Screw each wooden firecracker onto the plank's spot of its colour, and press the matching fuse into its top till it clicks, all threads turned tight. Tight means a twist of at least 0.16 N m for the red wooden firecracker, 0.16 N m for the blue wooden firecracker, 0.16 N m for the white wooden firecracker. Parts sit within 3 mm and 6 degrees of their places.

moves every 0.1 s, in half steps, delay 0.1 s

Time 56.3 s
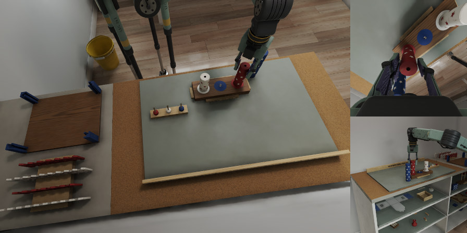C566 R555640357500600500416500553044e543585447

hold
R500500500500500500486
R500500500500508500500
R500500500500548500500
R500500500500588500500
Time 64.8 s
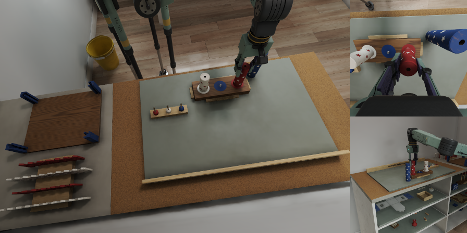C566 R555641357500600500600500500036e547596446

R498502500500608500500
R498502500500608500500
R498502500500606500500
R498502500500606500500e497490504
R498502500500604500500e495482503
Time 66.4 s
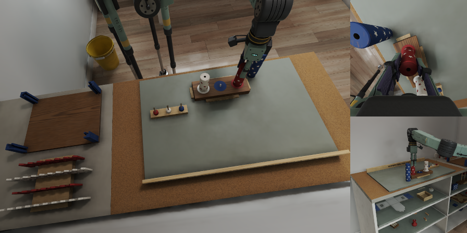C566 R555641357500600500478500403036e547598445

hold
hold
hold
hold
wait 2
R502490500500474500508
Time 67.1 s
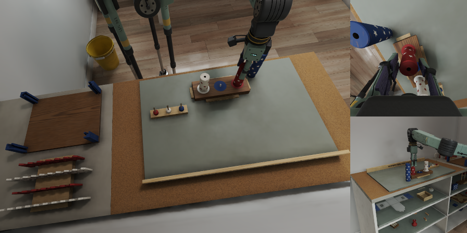C566 R555641357500600500477500403050e547596446

R502482500500446500500
R500472500500422500500
R500468500500406500500
R500466500500400500500e486452500
R500466500500398500500
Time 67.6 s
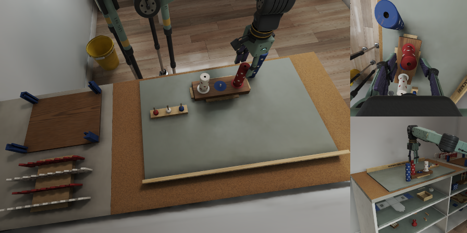C566 R555635357500600500538500407058e545590446

R502466500500396500500
R505468505500396500500
R511470508500396500500e491482503
R514472511500398500500e495492505
R520478516500396500500e492488509
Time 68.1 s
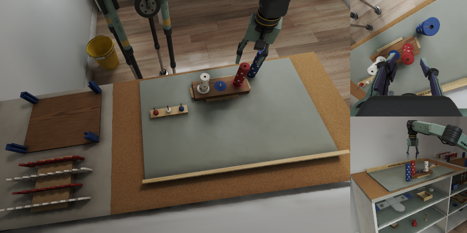C566 R556626358500600500597500478058e541580446

R523482518500398500500e496494511
R525488520500398500500e496494513
R527492521500396500500e492488513
R525494520500398500500e498500512
R525494520500398500500e498500512
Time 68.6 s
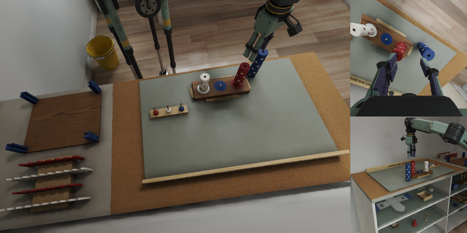C566 R563623363500600500574500567058e540577449

R527498523500398500500e498500514
R527500523500396500500e498502514
R527502521500396500500e496496511
R527506521500396500500e498502512
R525510520500400500500e502508511
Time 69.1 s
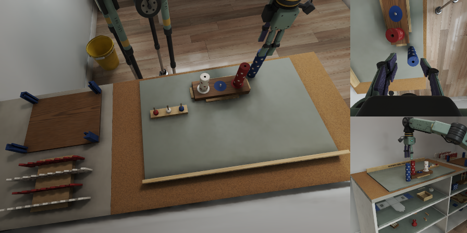C566 R570622369500600500488500599058e539577452

R521512518500408500500e498502510
R516514513500424500500e495494507
R509512508500446500500e501504504
R504506503500472500500e506510501
hold
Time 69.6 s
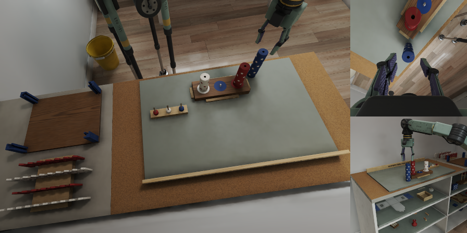C566 R574625373500600500428500569058e539578455

hold
hold
hold
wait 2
R500520500500500500491
R500540498
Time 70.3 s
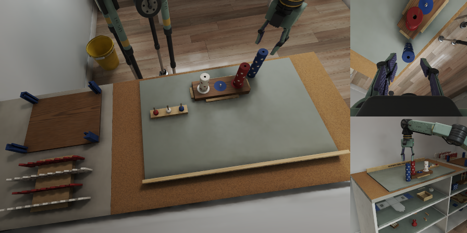C566 R574626373500600500427500569058e539579455

R500552498
R498550500
R500544500
R500534500
R500518500
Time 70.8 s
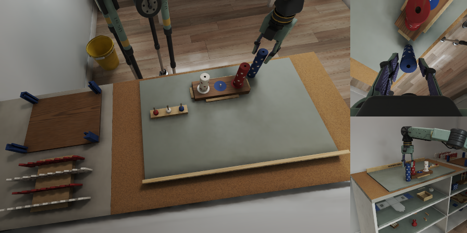C566 R574638372500600500427500568049e541584456

hold
hold
R500500500500500500481
hold
hold
hold
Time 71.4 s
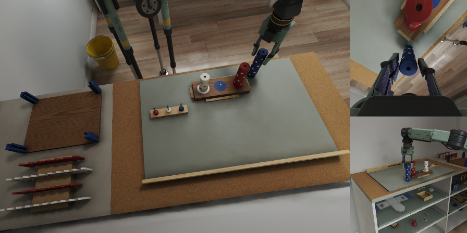C566 R574640373500600500427500568044e541585457

hold
hold
hold
R500500500500500500490
hold
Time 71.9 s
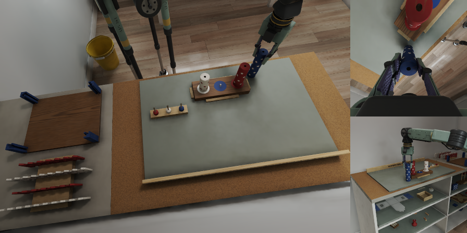C566 R574640373500600500427500568036e541585457

hold
hold
hold
R495474503
R488448510
R467432517
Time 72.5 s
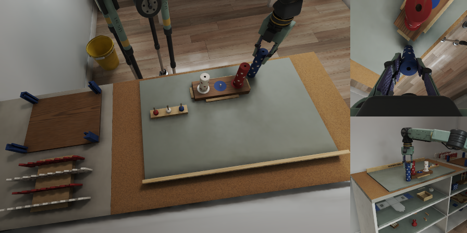C566 R574638373500600500427500568036e541584457

R442430519e480470525
R417438508e488490520
R403450496e494494509
R400468479e495484493
R399478464e504492474
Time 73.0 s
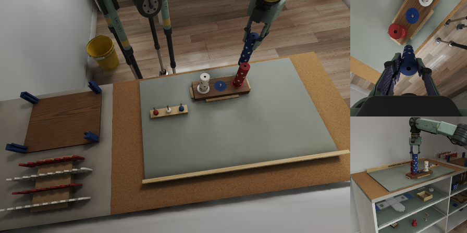C566 R557622375501600499427501568036e537579462

R407492448e518510452
R422506432e519506436
R456516427e514498429
R483522432e511502435
R501524456
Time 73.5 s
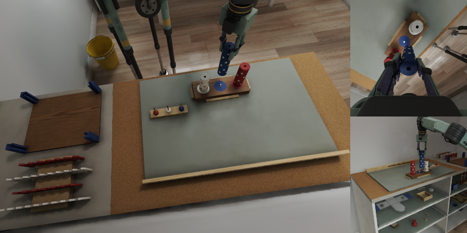C566 R536621361500600500427500569036e540577449

R503524480
R503514496
hold
hold
hold
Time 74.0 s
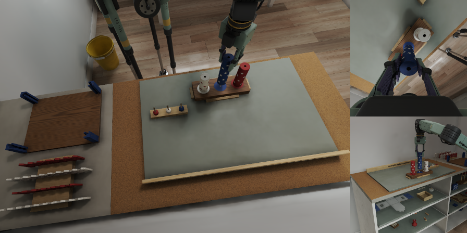C566 R536625355500600500427500568036e541579444

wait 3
R500514500
R500526500
R500530500
R500524500
R500514500
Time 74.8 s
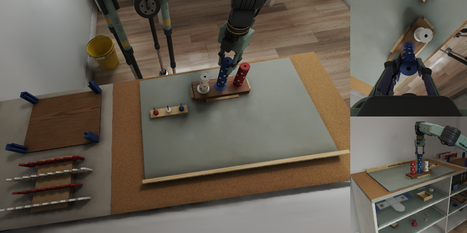C566 R536630355500600500427500568036e542581444

hold
hold
hold
R500504500
R500508500500508500500
R500508500500546500500
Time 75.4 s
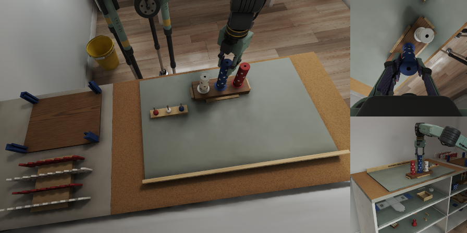C566 R536632355500600500428500569036e542582444

R500502500500588500500
R500502500500608500500
R500502500500612500500e516542491
R500502500500614500500e509524495
R500502500500612500500e502506498
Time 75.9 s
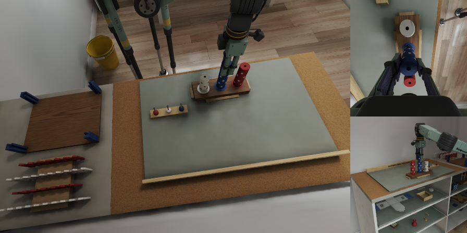C566 R536632355500600500503500600036e545589443

R500502500500614500500e502508500
R500502500500614500500e500500502
R500502500500612500500
R498502500500614500500e498494502
R500502500500612500500
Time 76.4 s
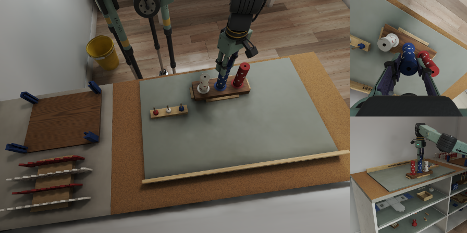C566 R536633355500600500588500548036e546591443

R500502500500612500500e502508498
R500502500500612500500e500498502
R500502500500614500500
R500502500500614500500e498494500
R500502500500614500500
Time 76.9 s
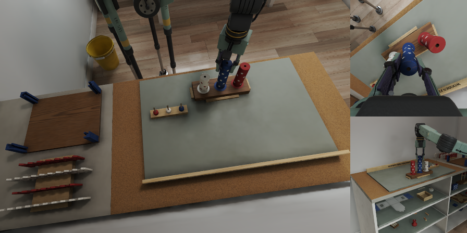C566 R536633355500600500585500448036e546591442

R500502500500612500500e498494500
R500504500500612500500e498494500
R500504500500614498500e500500500
R500504500500614498500e500498500
R500504500500614500500
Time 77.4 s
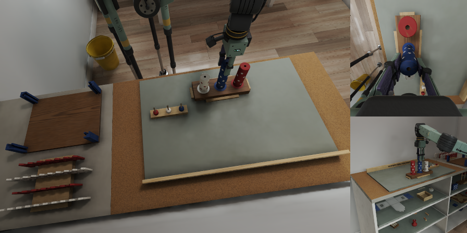C566 R536633355500600500498500400036e546590443

R500504500500612500500e500500502
R500504500500614500500e498496500
R500504500500606500500
R500502500500568500500
R500502500500526500500
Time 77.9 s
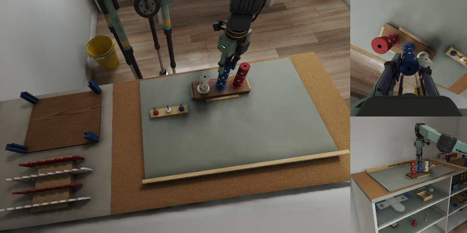C566 R536633355500600500416500446036e546591443

hold
hold
R500504500500498500510
R500504500500492500508
R500502498500454500500
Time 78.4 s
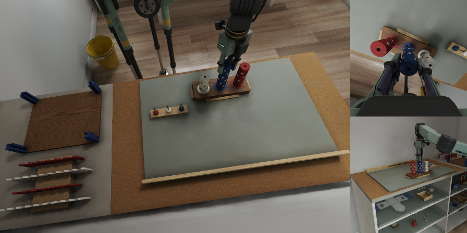C566 R536633355500600500414500449039e546592442

R500498498500410500500
R500498500500392500500
R500500500500388500500
R500500500500388500500
R500498500500386500500
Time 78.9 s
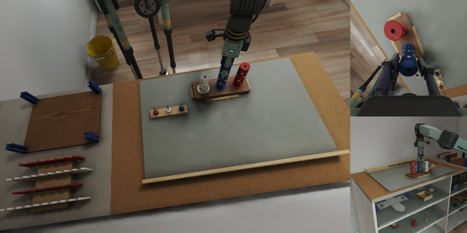C566 R536633355500600500481500402044e544586443

R500498500500388500500e493484503
R500500500500388500500e498496502
R500502500498386500500e502506500
R500500500500388500500e501502504
R500498500500386500500e502506498
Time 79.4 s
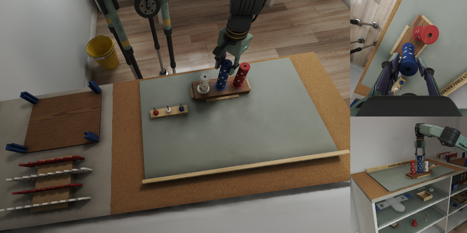C566 R536633355500600500575500434044e542582444

R500500500500388500500
R500500500500388500500e500500500
R500498500500386500500e500496500
R500500500500386500500e502506498
R500500500500388500500e498496502
